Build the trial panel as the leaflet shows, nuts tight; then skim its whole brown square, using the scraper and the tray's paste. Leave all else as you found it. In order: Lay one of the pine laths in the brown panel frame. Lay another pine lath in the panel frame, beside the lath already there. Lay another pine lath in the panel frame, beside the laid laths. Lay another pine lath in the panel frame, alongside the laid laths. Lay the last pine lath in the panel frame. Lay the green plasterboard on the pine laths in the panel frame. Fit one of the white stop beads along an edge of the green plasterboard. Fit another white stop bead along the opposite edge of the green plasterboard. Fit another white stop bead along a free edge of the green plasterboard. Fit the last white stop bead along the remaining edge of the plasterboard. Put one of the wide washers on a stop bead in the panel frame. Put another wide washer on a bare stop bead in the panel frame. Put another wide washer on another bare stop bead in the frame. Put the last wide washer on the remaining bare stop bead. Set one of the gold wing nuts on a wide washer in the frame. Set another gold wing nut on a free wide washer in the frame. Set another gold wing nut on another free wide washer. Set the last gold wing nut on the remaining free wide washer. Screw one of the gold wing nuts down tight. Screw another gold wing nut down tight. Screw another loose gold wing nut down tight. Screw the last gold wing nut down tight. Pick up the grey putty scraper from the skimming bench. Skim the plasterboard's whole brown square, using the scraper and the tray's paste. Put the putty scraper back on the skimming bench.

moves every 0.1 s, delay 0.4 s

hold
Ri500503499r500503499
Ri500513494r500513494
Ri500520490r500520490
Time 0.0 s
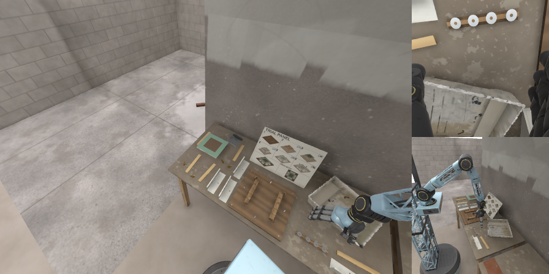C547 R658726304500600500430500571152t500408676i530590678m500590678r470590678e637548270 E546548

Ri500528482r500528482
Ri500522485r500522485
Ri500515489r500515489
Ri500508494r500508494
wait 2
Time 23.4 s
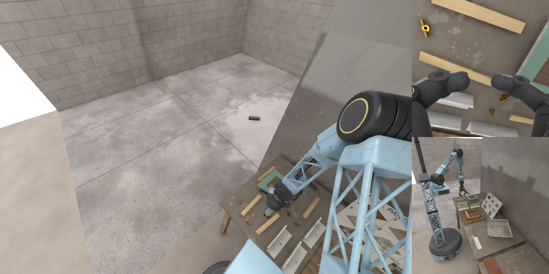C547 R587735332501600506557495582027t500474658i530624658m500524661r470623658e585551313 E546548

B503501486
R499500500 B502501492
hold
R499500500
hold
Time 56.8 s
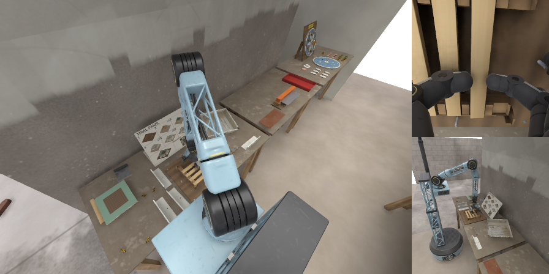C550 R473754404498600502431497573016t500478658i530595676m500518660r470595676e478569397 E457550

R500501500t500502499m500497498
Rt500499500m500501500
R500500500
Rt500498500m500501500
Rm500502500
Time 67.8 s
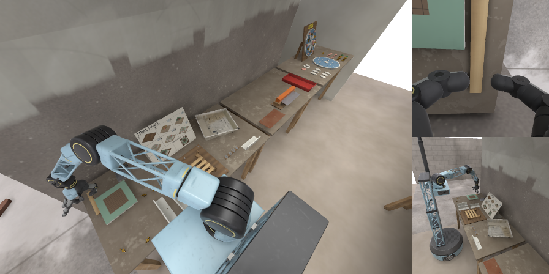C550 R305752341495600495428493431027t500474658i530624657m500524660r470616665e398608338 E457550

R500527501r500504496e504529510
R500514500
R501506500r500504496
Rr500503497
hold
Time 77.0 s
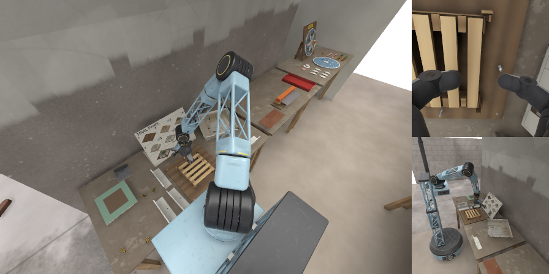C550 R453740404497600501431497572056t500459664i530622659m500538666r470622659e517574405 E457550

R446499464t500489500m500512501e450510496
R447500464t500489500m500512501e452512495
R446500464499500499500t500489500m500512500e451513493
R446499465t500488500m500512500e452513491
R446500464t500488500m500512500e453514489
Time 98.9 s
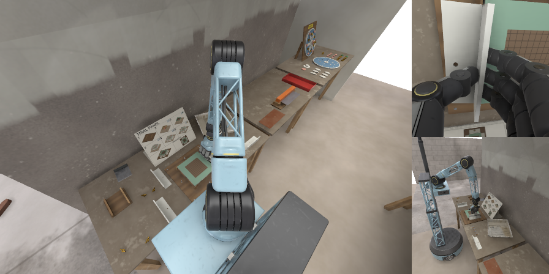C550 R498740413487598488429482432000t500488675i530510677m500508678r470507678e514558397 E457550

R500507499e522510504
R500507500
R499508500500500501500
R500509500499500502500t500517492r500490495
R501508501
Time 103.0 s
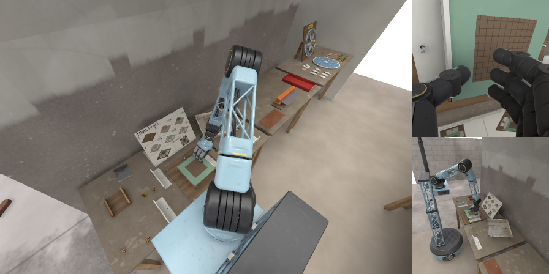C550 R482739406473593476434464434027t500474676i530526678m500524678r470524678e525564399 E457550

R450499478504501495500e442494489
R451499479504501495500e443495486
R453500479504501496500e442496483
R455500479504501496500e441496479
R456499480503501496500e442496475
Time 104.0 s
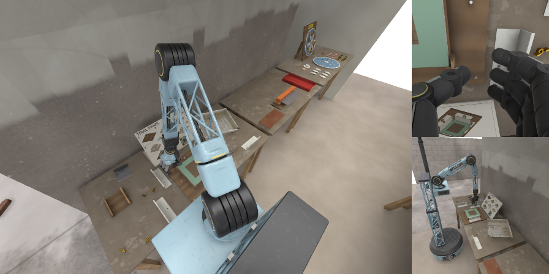C550 R431738384488599490427485433026t500475676i530524678m500524678r470523678e463557384 E457550

R474508489
R488508494
R498506499500500500500
hold
hold
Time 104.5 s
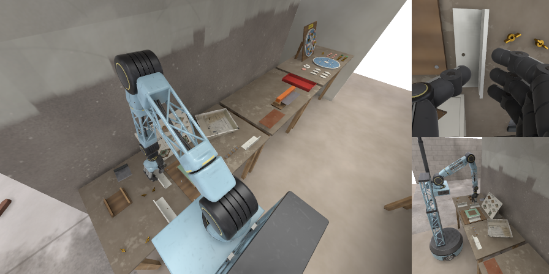C550 R411740376493600494426490433026t500475676i530524678m500524678r470523678e443558372 E457550

hold
R502513501t500503500i500497500m500496500r500497500
R503525502501499500500t500505500i500496500m500494500r500496500
R503531502i500496500r500496500
R501527501t500505500i500496500m500494500r500495500
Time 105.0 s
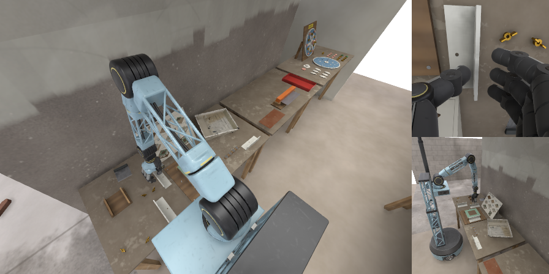C550 R410742375493600494426491433026t500474676i530524678m500524678r470523678e439560370 E457550

R501517500500500500500t500505500i500496500m500494500r500496500
R500507499t500505500i500496500m500494500r500495500
R499501500t500505500i500496500m500494499r500495500
Rt500505500i500496500m500494499r500495500
Rt500505500i500496500m500494500r500495500
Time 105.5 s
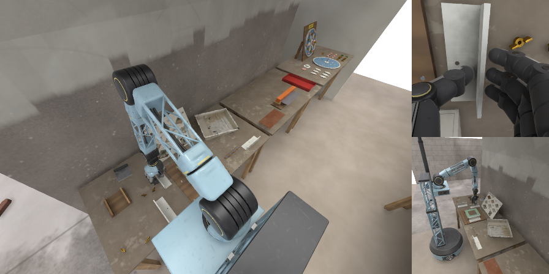C550 R411755375494600494427491432013t500480676i530518678m500516678r470518678e435572374 E457550

Rt500505500i500496500r500495500
Rt500499500i500496500m500501500r500495500
Rt500499500i500496500r500496500
Ri500495500r500500499
Rt500504498i500499499m500497499r500499499
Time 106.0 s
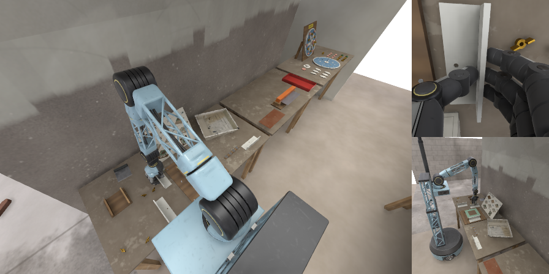C550 R410755376493600494427491432000t500486676i530513678m500510679r470511678e435572374 E457550

Rt500512495i500497498m500493498r500496498
R500498500t500518492i500494497m500490497r500491497
R500494500t500519491i500492497m500490496r500490496
R501483500
R502473499500503500500i500491496
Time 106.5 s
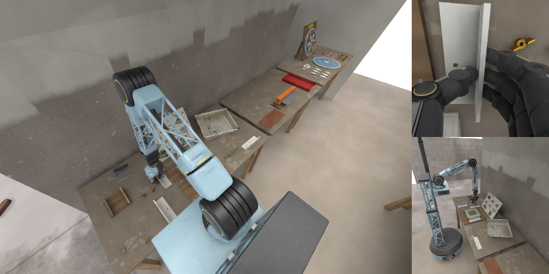C550 R410755376493600494427491432001t500485676i530510678m500510678r470509678e435572374 E457550

R507466497500516500500r500491496
R513466494499529501500
R519473492499537501500
R523482492499540501500
R523490491500541501500
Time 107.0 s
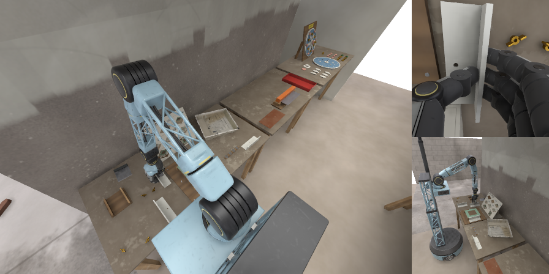C550 R411747375493600495424491435000t500488675i530509677m500508678r470508678e437566372 E457550

R523495491500541501500
R522497491500540501500
R522499491500540501500
R521500491500540501500e519503517
R520500492500539501500e522505520
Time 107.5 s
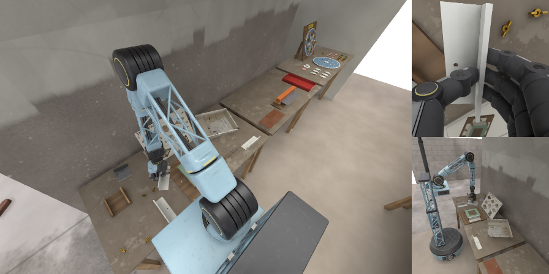C550 R421736371489599500401489499000t500488675i530509677m500508678r470508678e445553369 E457550

R520500493500539501500e520506518
R520500492501540501500e518507517
R520500493501540501500e519509517
R520500495501540501500
R522500496501540501500
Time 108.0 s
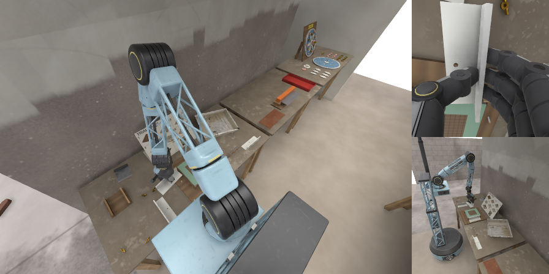C550 R432736367490599509425487565000t500488675i530509677m500508678r470508678e453553376 E457550

R522500498501540500500
R523500501501540500500e521509515
R522500506501540500500e523508515
R522500513501540499500e524505513
R520501519501539499500e523502510
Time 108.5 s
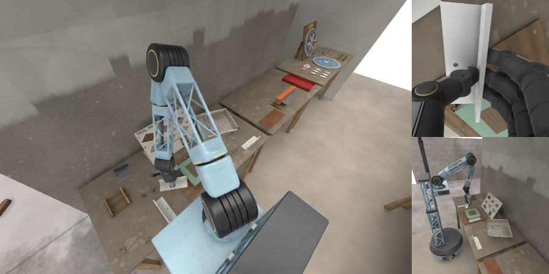C550 R443736364498599516488484598000t500488675i530509677m500508678r470508678e464557385 E457550

R518505523501535500500t500517492i500493497m500490495r500490496
R516508523501529500500
R511508516500517499500
R504507506
R500504500
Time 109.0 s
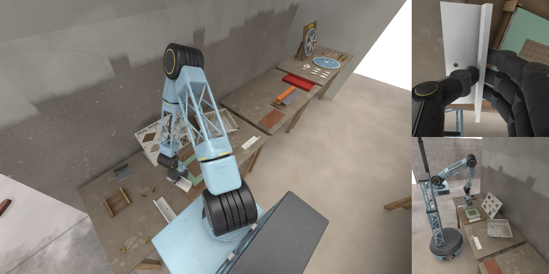C550 R455736370510598515556482581000t500488675i530509677m500508678r470508678e476561392 E457550

hold
hold
R500505501501498499500
R500510502502496498500
R500512501502497498500
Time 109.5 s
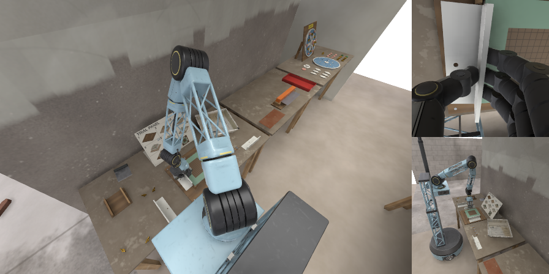C550 R458740375514598512571482568000t500488675i530510677m500508677r470507677e480564395 E457550

R500510500502499499500
R500507499
R500505498501500499500
R499503500501500498500
R497502500502500498500
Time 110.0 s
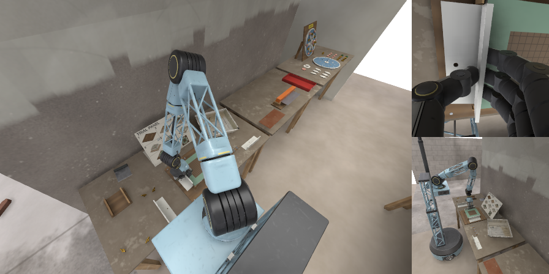C550 R459744376515598515568478570000t500488675i530510677m500508677r470507677e477569397 E457550

R497502499504500496500
R497502497506500494500
R496502496507500493500
R496501495507500493500
R498500497505500495500
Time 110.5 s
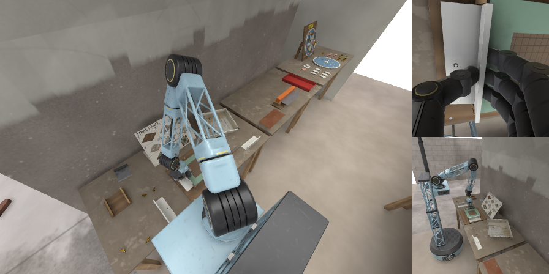C550 R458746376518597518568475569000t500488675i530509677m500508677r470507678e474571397 E457550

R499500499
hold
hold
Rt500508497i500496499m500495498r500495498
Rt500501500i500499500m500499500r500500501
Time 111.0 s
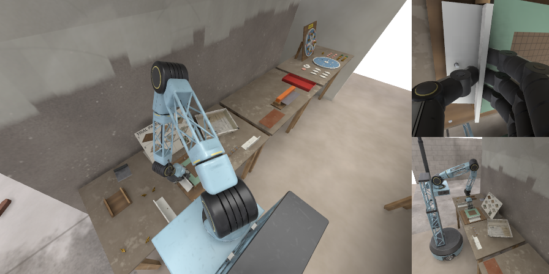C550 R457746374528592527564461566000t500488675i530510677m500508677r470507677e461575393 E457550

Rt500499500i500501500m500501500r500501500
hold
R500500500t500500499i500501499m500501499r500501499
Rt500499499i500502499m500501499
Rt500495499i500505500m500505500r500505500
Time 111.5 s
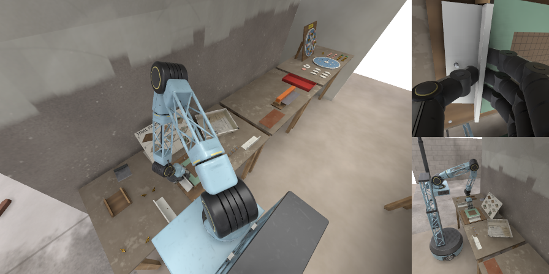C550 R457746374528592527564461566000t500486676i530510678m500509678r470508678e460575393 E457550

Rt500490499i500509500m500510500r500511500
Rt500486500i500512501m500513501r500514501
Rt500487501i500513501m500513501r500514501
Ri500510501m500510501r500511501
Rm500506500r500506500
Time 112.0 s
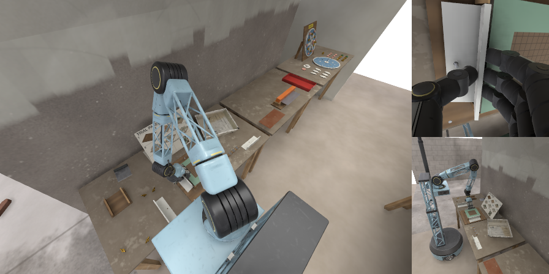C550 R457746374528592527564461566006t500483675i530514677m500512677r470511678e460575393 E457550

Rt500498500
hold
hold
Rr500501500
hold
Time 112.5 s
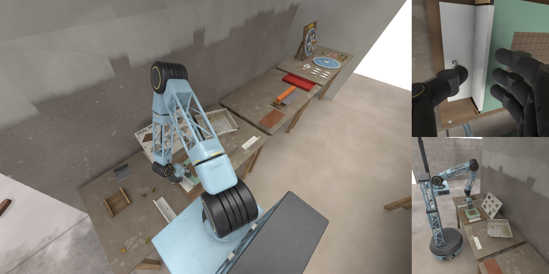C550 R457746374528592527564461566036t500469676i530529678m500528678r470528678e460575393 E457550

hold
R495491491t500503500i500496500m500497500r500495500e499494497
R489483479499500501500t500505500i500495500m500495500
R481484465498500503500
R475490455496501504500t500505499i500497499m500497499r500497499
R472495450494501505500t500501500i500499500m500499500r500499500e486502493
R472497449493501507500t500501500e488505495
R473497449493501508500e489507497
R472497449493500508500e488508497
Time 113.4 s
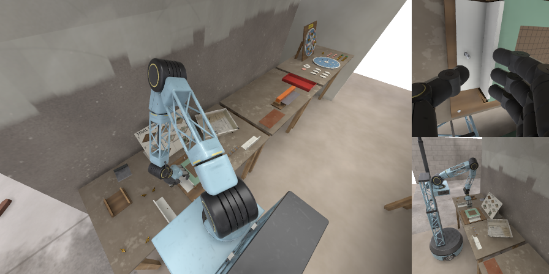C550 R452742367526593526565463566028t500473676i530525678m500524678r470524678e458572391 E457550

R472497449493500507500e486511496
R473499451494501506500e483513495
R477502459495501505500e481515493
R482506469e482517495
R490508482
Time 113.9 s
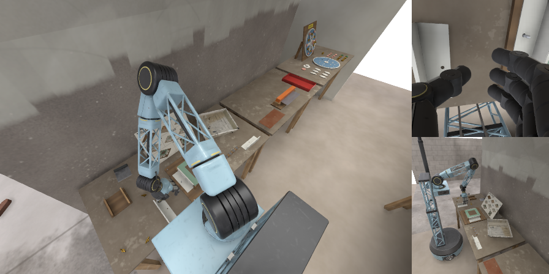C550 R436739337514598515570480569026t500474676i530524678m500524678r470523678e448575386 E457550

R496507494499500501500
R500504499
hold
hold
hold
